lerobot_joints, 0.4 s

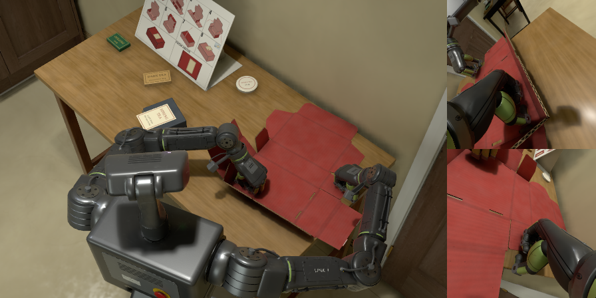R joints 53 53 -45 71 95 -71 -54, 542 -346 -4, 1 0 -100, 53 85 0, 5, tips 16 18 106, 19 32 83, 6 43 74, -10 40 66, -22 39 60. L joints 67 14 -74 86 86 -69 -37, 422 -77 -3, 2 4 -100, 21 98 4, 4, tips 16 -19 106, 19 -31 83, 6 -44 74, -10 -40 66, -21 -39 60. Torso joints 325. Base. Camera -481 -414 1497, 54 26 -80, 41 -91 -1
{"right_j1.pos": 52.8, "right_j2.pos": 53.5, "right_j3.pos": -45.4, "right_j4.pos": 70.9, "right_j5.pos": 94.9, "right_j6.pos": -71.4, "right_j7.pos": -54.0, "right_grip.pos": 5, "right_thumb_x.pos": 16.2, "right_thumb_y.pos": 17.6, "right_thumb_z.pos": 106.3, "right_index_x.pos": 19.2, "right_index_y.pos": 31.6, "right_index_z.pos": 82.9, "right_middle_x.pos": 5.8, "right_middle_y.pos": 43.5, "right_middle_z.pos": 74.1, "right_ring_x.pos": -10.1, "right_ring_y.pos": 40.3, "right_ring_z.pos": 65.9, "right_little_x.pos": -21.6, "right_little_y.pos": 39.0, "right_little_z.pos": 59.5, "left_j1.pos": 66.6, "left_j2.pos": 13.8, "left_j3.pos": -74.1, "left_j4.pos": 86.3, "left_j5.pos": 86.2, "left_j6.pos": -69.0, "left_j7.pos": -36.9, "left_grip.pos": 4, "left_thumb_x.pos": 15.6, "left_thumb_y.pos": -18.8, "left_thumb_z.pos": 105.6, "left_index_x.pos": 19.4, "left_index_y.pos": -31.3, "left_index_z.pos": 82.9, "left_middle_x.pos": 5.9, "left_middle_y.pos": -43.7, "left_middle_z.pos": 73.9, "left_ring_x.pos": -9.6, "left_ring_y.pos": -39.8, "left_ring_z.pos": 66.3, "left_little_x.pos": -21.1, "left_little_y.pos": -39.1, "left_little_z.pos": 59.7, "t1.pos": 325.3, "forward.pos": 0.0, "left.pos": 0.0, "turn_left.pos": 0.0}

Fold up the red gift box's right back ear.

{"right_j1.pos": 53.0, "right_j2.pos": 52.1, "right_j3.pos": -45.8, "right_j4.pos": 71.6, "right_j5.pos": 94.2, "right_j6.pos": -71.0, "right_j7.pos": -52.6, "right_grip.pos": 6, "right_thumb_x.pos": 16.1, "right_thumb_y.pos": 16.9, "right_thumb_z.pos": 106.3, "right_index_x.pos": 19.2, "right_index_y.pos": 31.6, "right_index_z.pos": 82.8, "right_middle_x.pos": 5.8, "right_middle_y.pos": 43.5, "right_middle_z.pos": 74.2, "right_ring_x.pos": -10.2, "right_ring_y.pos": 40.4, "right_ring_z.pos": 65.1, "right_little_x.pos": -21.4, "right_little_y.pos": 39.0, "right_little_z.pos": 59.6, "left_j1.pos": 64.9, "left_j2.pos": 13.7, "left_j3.pos": -74.6, "left_j4.pos": 85.0, "left_j5.pos": 86.4, "left_j6.pos": -68.0, "left_j7.pos": -38.6, "left_grip.pos": 5, "left_thumb_x.pos": 16.1, "left_thumb_y.pos": -17.4, "left_thumb_z.pos": 106.0, "left_index_x.pos": 19.3, "left_index_y.pos": -31.3, "left_index_z.pos": 83.4, "left_middle_x.pos": 5.9, "left_middle_y.pos": -43.7, "left_middle_z.pos": 73.2, "left_ring_x.pos": -9.7, "left_ring_y.pos": -39.8, "left_ring_z.pos": 65.4, "left_little_x.pos": -20.6, "left_little_y.pos": -38.6, "left_little_z.pos": 59.2, "t1.pos": 324.5, "forward.pos": 0.1, "left.pos": -0.1, "turn_left.pos": 0.0}
